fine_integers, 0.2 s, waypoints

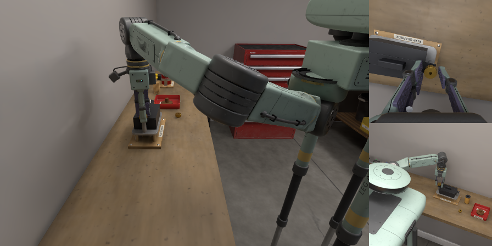R 703 -87 118, 0 0 -100, -19 98 0, 34. Base. Camera 570 534 406, 0 -89 -46, -100 0 1
70302,-8733,11814,3066,-31225,-13,3378,0,0,0

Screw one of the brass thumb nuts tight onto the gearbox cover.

70323,-8704,11818,10915,-29415,4,3379,-16,14,0
